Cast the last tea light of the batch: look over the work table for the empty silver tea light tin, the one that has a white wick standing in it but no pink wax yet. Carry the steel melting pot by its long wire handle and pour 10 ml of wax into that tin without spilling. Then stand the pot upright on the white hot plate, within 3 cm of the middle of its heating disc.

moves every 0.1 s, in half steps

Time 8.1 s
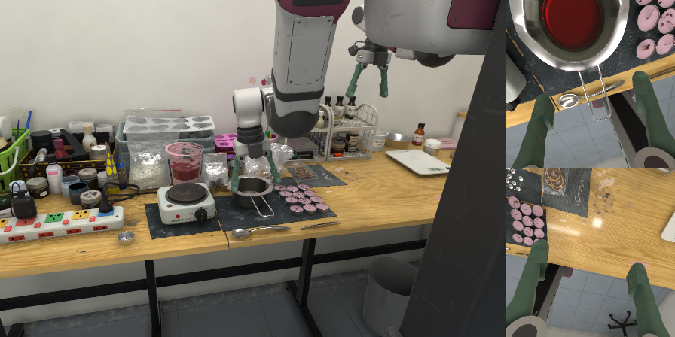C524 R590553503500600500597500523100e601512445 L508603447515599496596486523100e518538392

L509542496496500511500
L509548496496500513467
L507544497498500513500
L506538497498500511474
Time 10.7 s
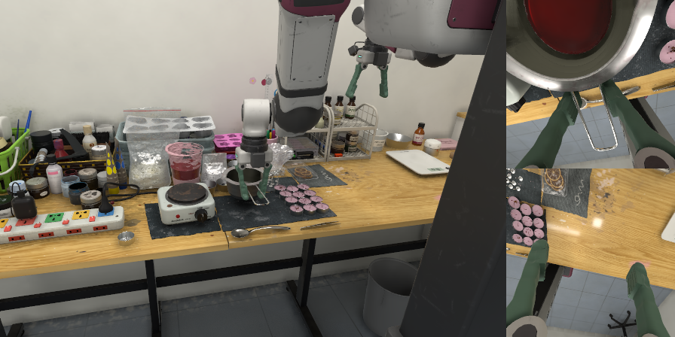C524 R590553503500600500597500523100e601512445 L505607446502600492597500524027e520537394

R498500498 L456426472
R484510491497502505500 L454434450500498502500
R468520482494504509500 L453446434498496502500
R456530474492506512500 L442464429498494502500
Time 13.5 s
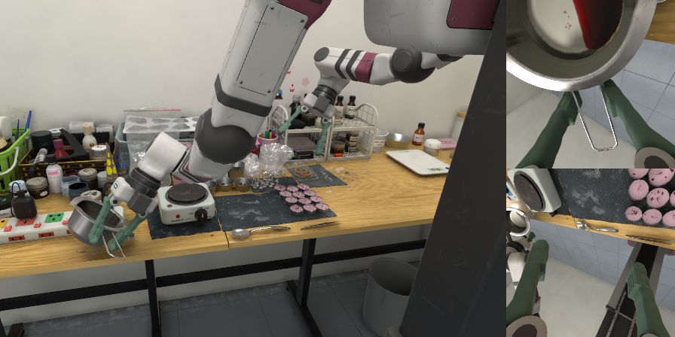C524 R535578461455578457589540479100e584519430 L429608391448576462567564537027e491540368

hold
hold
R502500500
R502500500498500500500 L502498500
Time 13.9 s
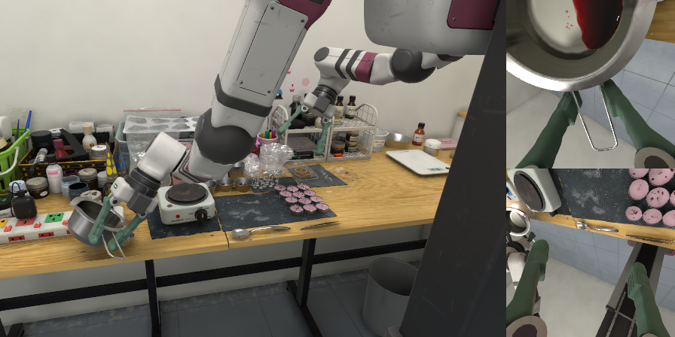C524 R535578461455578457589540479100e584519430 L429608391448576462567564537027e491540368

hold
hold
hold
hold
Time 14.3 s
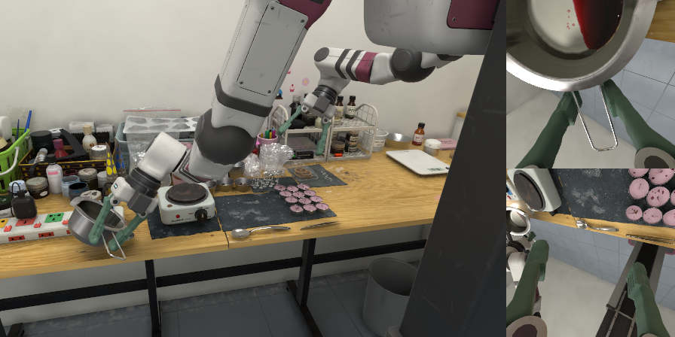C524 R535578461455578456589540479100e584518431 L429608391448576462567564537027e491541368

hold
hold
hold
hold
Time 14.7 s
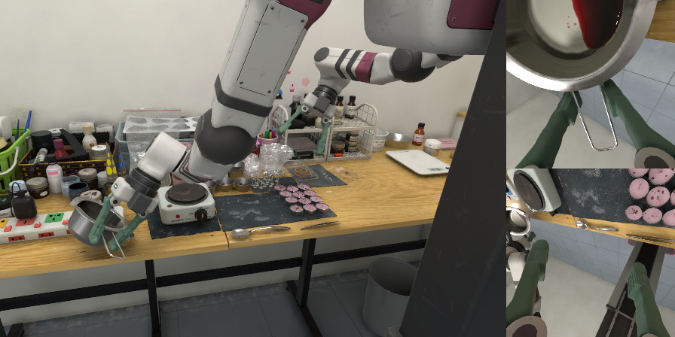C524 R535578461455578456589540479100e584518431 L429608391448576462567564537027e491541368

hold
L502498502496502509500
L505496503493502518500
L505496503492500520500
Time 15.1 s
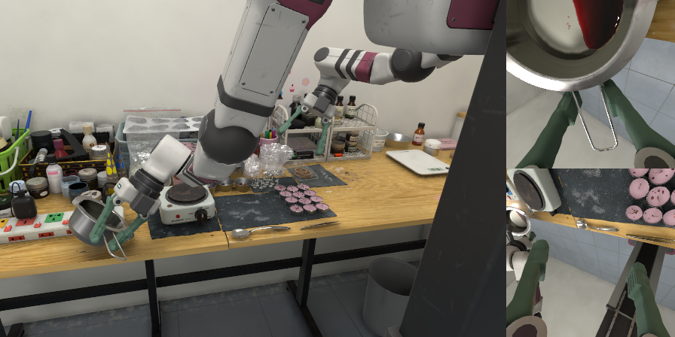C524 R535578461455578456589540479100e584518431 L429608391443572460563569534027e493541370

L505496503491500518500
L505494503491500516500
L505494503493500516500
L502494502494500513500
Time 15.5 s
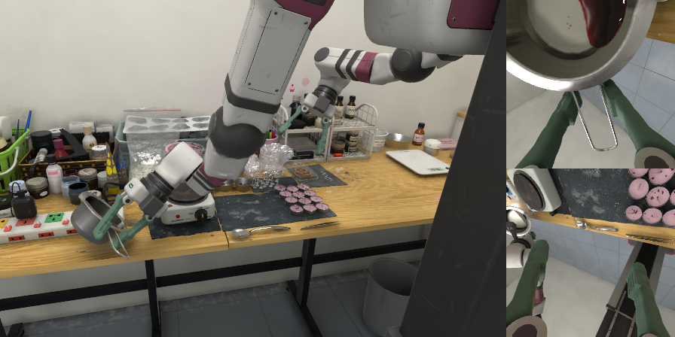C524 R535578461455578456589540479100e584518431 L430607392435562456555578530027e495541375

L504494501494500511500
L505492503496500511500
L504494501498500509500
L502496502497500505500
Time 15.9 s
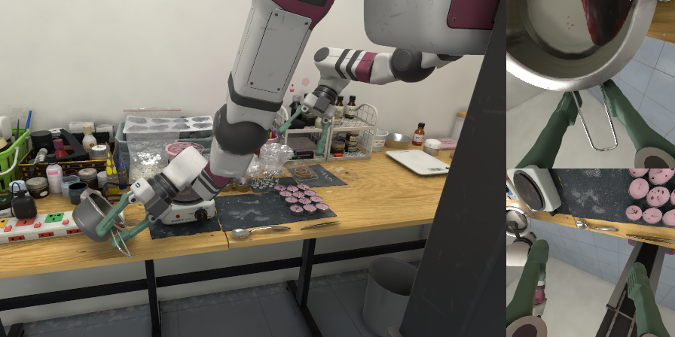C524 R535578461455578456589540479100e584518431 L431606392430554453548584526027e497540378

L502498500498500502500
L502498500500500502500
hold
L500500500
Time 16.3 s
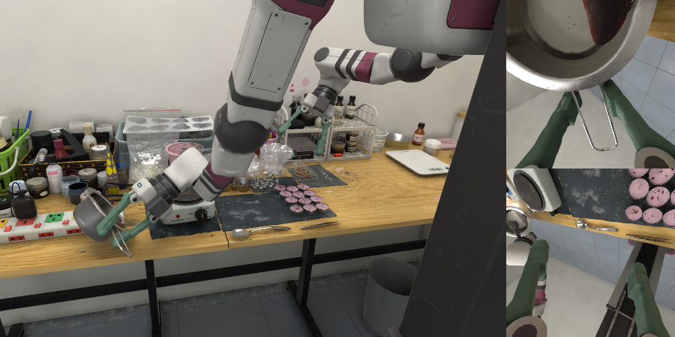C524 R535578461455578456589540479100e584518431 L431605392429553453547585525027e497540379

hold
hold
hold
hold
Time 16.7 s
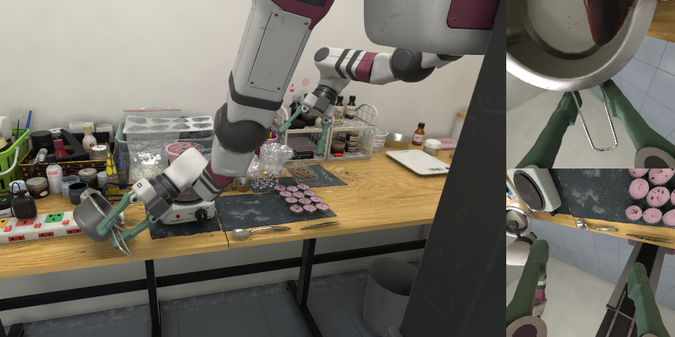C524 R535578461455578456589540479100e584518431 L431606392430553453547585525027e497540379

hold
hold
hold
hold
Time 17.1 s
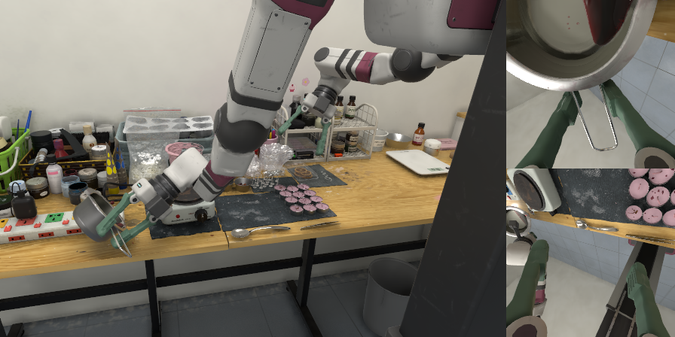C524 R535578461455578456589540479100e584518431 L431605392430553453547585525027e497540379

L502496502499500504500
L505494503496500509500
hold
L502498502
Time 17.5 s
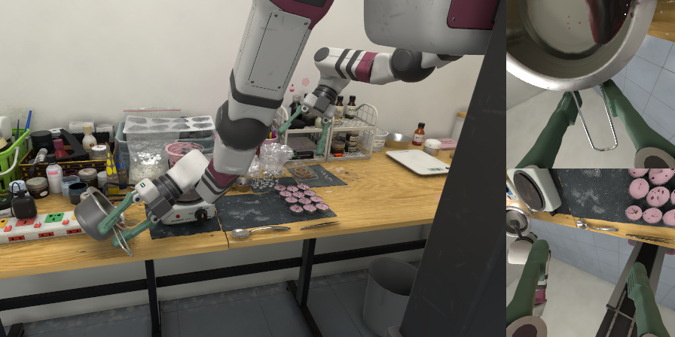C524 R535578461455578456589540479100e584518431 L432605393428549452543587523027e497540381

hold
hold
hold
hold
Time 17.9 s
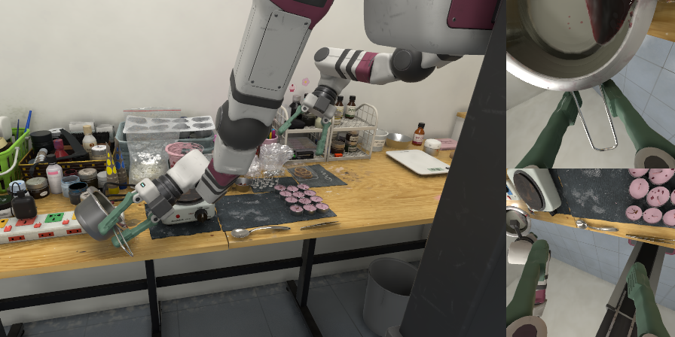C524 R535578461455578456589540479100e584518431 L432605393428549452544587523026e497540381

hold
hold
hold
hold
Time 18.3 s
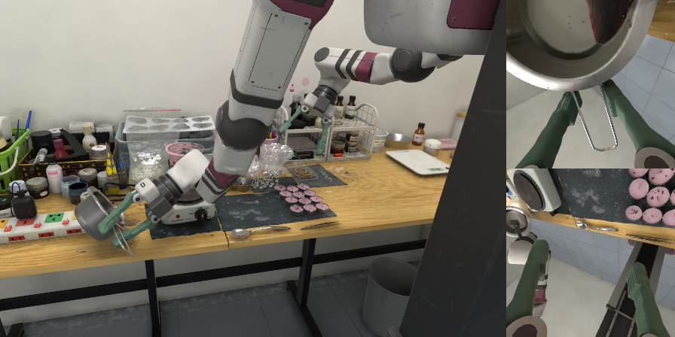C524 R535578461455578456589540479100e584518431 L432605393428549452544587523026e497540381

hold
hold
hold
hold
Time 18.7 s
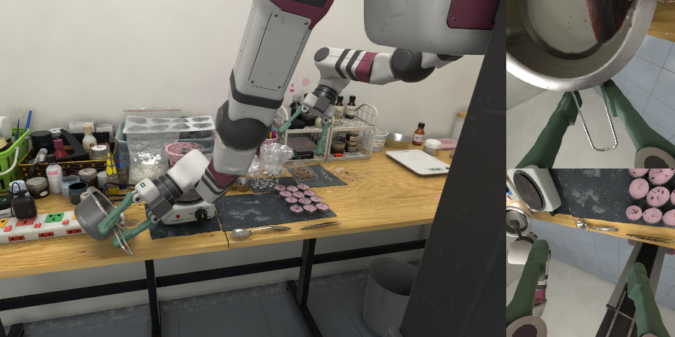C524 R535578461455578456589540479100e584518431 L432605393428549452544587523026e497540381

hold
hold
hold
hold
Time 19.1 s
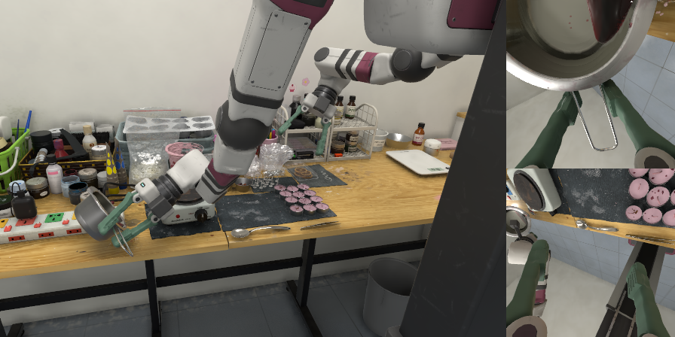C524 R535578461455578456589540479100e584518431 L432605393428549452544587523026e497540381

hold
hold
L498502498503500495500
L495506497508500488500
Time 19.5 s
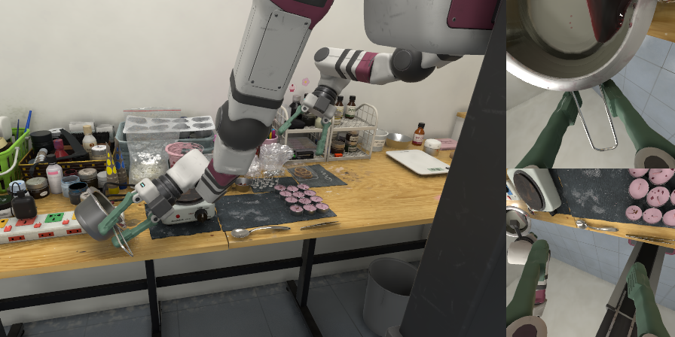C524 R535578461455578456589540479100e584518431 L431605393428551452545586524026e497540380

L493508495510500486500
L493508495509500484500
L493506495509500484500
L495504497510500486500
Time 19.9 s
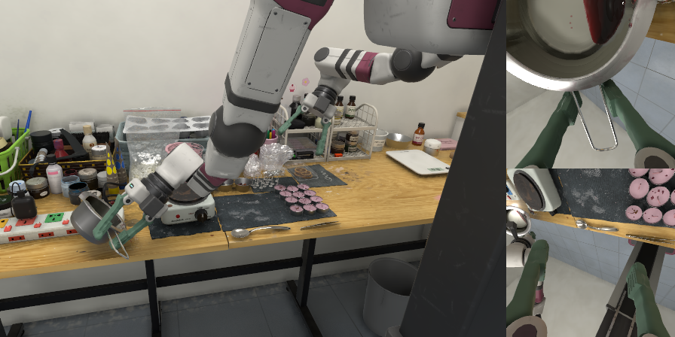C524 R535578461455578456589540479100e584518431 L430607392435562456555578529026e495541375

L498502498506500491500
L498500498505500495500
L498500500504500497500
hold
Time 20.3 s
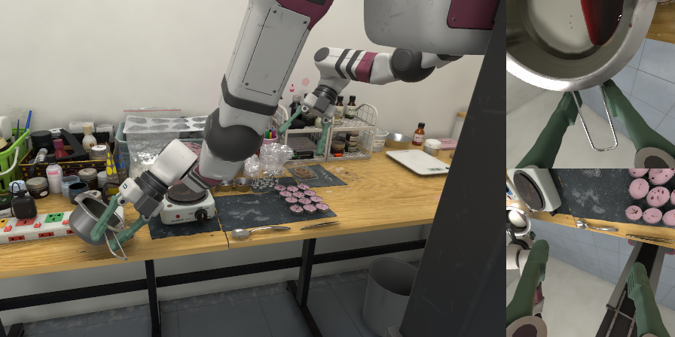C524 R535578461455578456589540479100e584518431 L429607391439567458559574532026e494541372

L502498500
L502498500
hold
hold
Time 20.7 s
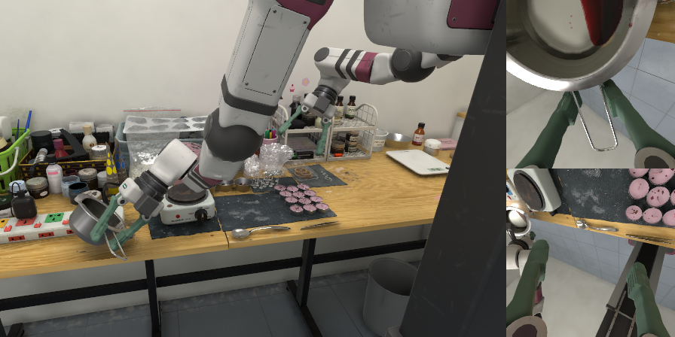C524 R535578461455578456589540479100e584518431 L429607391439567458559574532026e494541372

hold
hold
hold
hold
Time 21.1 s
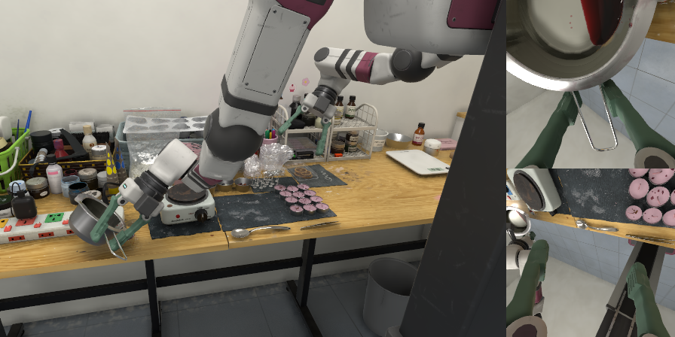C524 R535578461455578456589540479100e584518431 L429607391439567458559574532026e494541372

hold
hold
hold
hold
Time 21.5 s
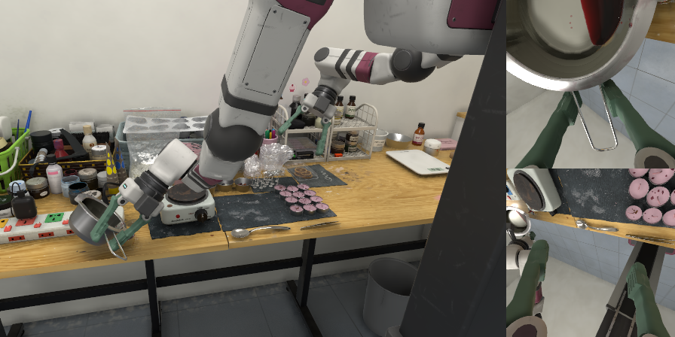C524 R535578461455578456589540479100e584518431 L429607391439567458559574532026e494541372

hold
hold
hold
hold
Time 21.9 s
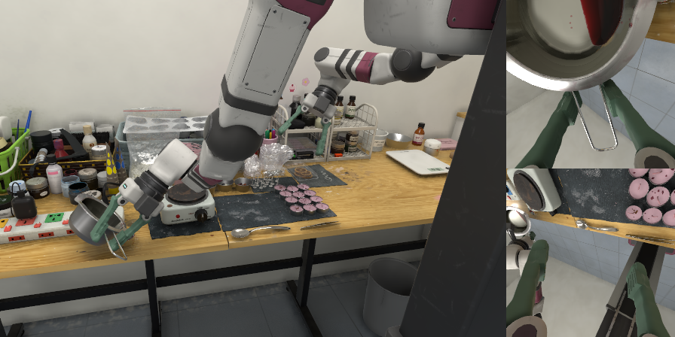C524 R535578461455578456589540479100e584518431 L429607391439567458559574532026e494541372

hold
hold
hold
hold
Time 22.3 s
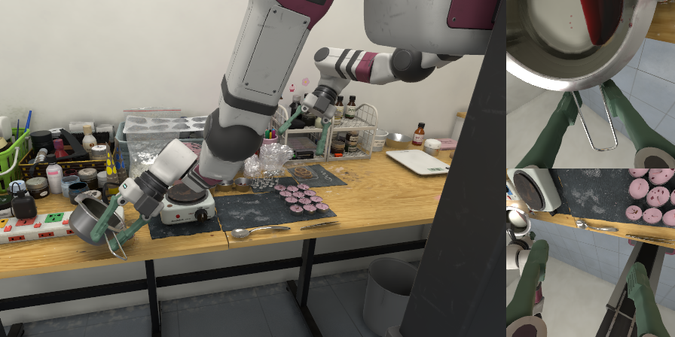C524 R535578461455578456589540479100e584518431 L429607391439567458559574532026e494541372

hold
hold
hold
hold
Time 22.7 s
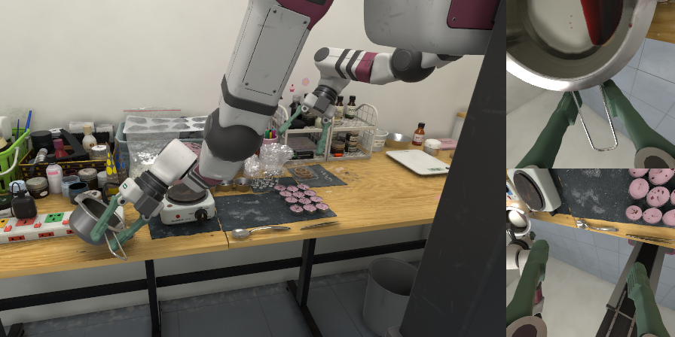C524 R535578461455578456589540479100e584518431 L429607391439567458559574532026e494541372

hold
hold
hold
hold
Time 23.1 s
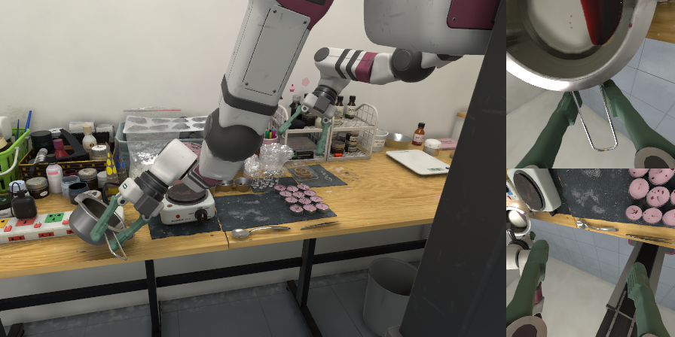C524 R535578461455578456589540479100e584518431 L429607391439567458559574532026e494541372

hold
hold
hold
hold
